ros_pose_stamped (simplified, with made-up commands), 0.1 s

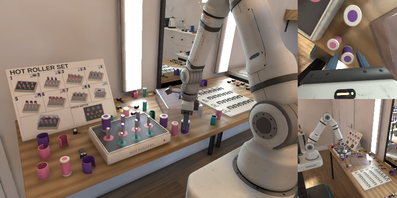R 448 -80 48, 1 0 -100, 69 -73 1, 56. Base. Camera -124 524 533, 74 -52 -41, -56 -83 3
pose: {position: {x: 0.4475, y: -0.0795, z: 0.0477}, orientation: {x: 0.929, y: 0.370, z: 0.003, w: 0.002}}
gripper: {position: 0.0557}
base: {forward: 0.0000, left: 0.0000, turn_left: 0.000}

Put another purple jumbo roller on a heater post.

pose: {position: {x: 0.4475, y: -0.0795, z: 0.0476}, orientation: {x: 0.929, y: 0.370, z: 0.003, w: 0.003}}
gripper: {position: 0.0287}
